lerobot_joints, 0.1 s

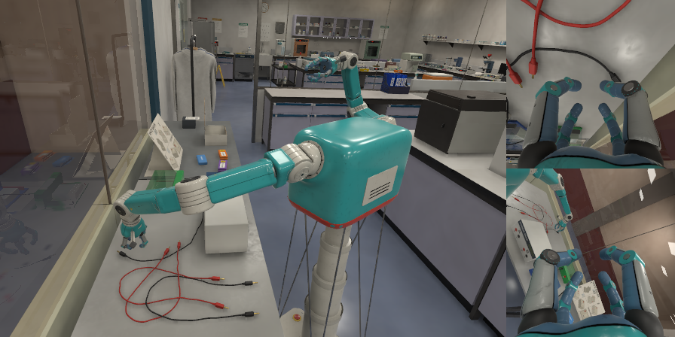R joints 71 52 0 115 114 -71 77, 338 -121 651, 13 97 -21, 95 -6 32, 39, tips 0 -27 123, 26 0 123, 0 26 123, -26 0 123. L joints 21 81 -42 63 108 -53 -91, 412 666 70, 30 -12 -95, -38 90 -23, 40, tips 0 27 123, 27 0 123, 0 -27 123, -27 0 123. Torso joints 565. Base. Camera -576 956 813, 69 -59 -41, -63 -77 5
{"right_j1.pos": 70.6, "right_j2.pos": 51.8, "right_j3.pos": -0.2, "right_j4.pos": 115.1, "right_j5.pos": 113.8, "right_j6.pos": -71.3, "right_j7.pos": 76.7, "right_grip.pos": 31, "right_thumb_x.pos": 0.0, "right_thumb_y.pos": -26.6, "right_thumb_z.pos": 122.9, "right_index_x.pos": 26.1, "right_index_y.pos": 0.0, "right_index_z.pos": 123.1, "right_middle_x.pos": 0.0, "right_middle_y.pos": 26.1, "right_middle_z.pos": 123.1, "right_ring_x.pos": -26.1, "right_ring_y.pos": 0.0, "right_ring_z.pos": 123.1, "left_j1.pos": 20.5, "left_j2.pos": 81.0, "left_j3.pos": -41.5, "left_j4.pos": 62.5, "left_j5.pos": 108.5, "left_j6.pos": -53.1, "left_j7.pos": -91.0, "left_grip.pos": 32, "left_thumb_x.pos": 0.0, "left_thumb_y.pos": 26.6, "left_thumb_z.pos": 122.8, "left_index_x.pos": 26.8, "left_index_y.pos": 0.0, "left_index_z.pos": 122.8, "left_middle_x.pos": 0.0, "left_middle_y.pos": -26.9, "left_middle_z.pos": 122.7, "left_ring_x.pos": -26.7, "left_ring_y.pos": 0.0, "left_ring_z.pos": 122.9, "t1.pos": 564.8, "forward.pos": 0.0, "left.pos": 0.0, "turn_left.pos": 0.0}

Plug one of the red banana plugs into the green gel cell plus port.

{"right_j1.pos": 70.7, "right_j2.pos": 51.8, "right_j3.pos": -0.2, "right_j4.pos": 115.1, "right_j5.pos": 113.8, "right_j6.pos": -71.3, "right_j7.pos": 76.7, "right_grip.pos": 32, "right_thumb_x.pos": 0.0, "right_thumb_y.pos": -26.8, "right_thumb_z.pos": 122.9, "right_index_x.pos": 26.8, "right_index_y.pos": 0.0, "right_index_z.pos": 123.3, "right_middle_x.pos": 0.0, "right_middle_y.pos": 26.8, "right_middle_z.pos": 123.3, "right_ring_x.pos": -26.9, "right_ring_y.pos": 0.0, "right_ring_z.pos": 123.3, "left_j1.pos": 16.4, "left_j2.pos": 88.9, "left_j3.pos": -42.7, "left_j4.pos": 78.3, "left_j5.pos": 110.0, "left_j6.pos": -48.7, "left_j7.pos": -86.9, "left_grip.pos": 32, "left_thumb_x.pos": 0.0, "left_thumb_y.pos": 27.2, "left_thumb_z.pos": 123.2, "left_index_x.pos": 27.0, "left_index_y.pos": 0.0, "left_index_z.pos": 122.7, "left_middle_x.pos": 0.0, "left_middle_y.pos": -27.5, "left_middle_z.pos": 122.9, "left_ring_x.pos": -27.3, "left_ring_y.pos": 0.0, "left_ring_z.pos": 122.9, "t1.pos": 564.8, "forward.pos": -0.1, "left.pos": 0.0, "turn_left.pos": 0.0}
